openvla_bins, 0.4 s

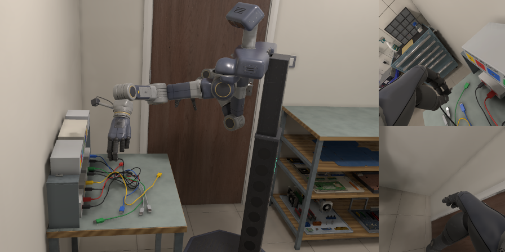R -20 -111 2238, -8 93 36, -95 -18 26, 96, tips 15 -12 123, 21 106 124, 4 106 125, -13 107 122, -28 104 102. L -269 107 1370, -10 94 32, -4 -33 94, 6, tips 15 -38 125, 24 -60 126, 5 -58 126, -10 -43 56, -22 -42 51. Base. Camera 834, 8 -93 -36

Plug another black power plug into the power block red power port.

128 128 128 128 128 128 255 128 128 128 128 128 128 128 128 128 128 128 128 128 128 128 115 128 125 130 130 129 0 128 127 127 128 128 128 128 128 128 128 128 128 128 128 128 128 128 128
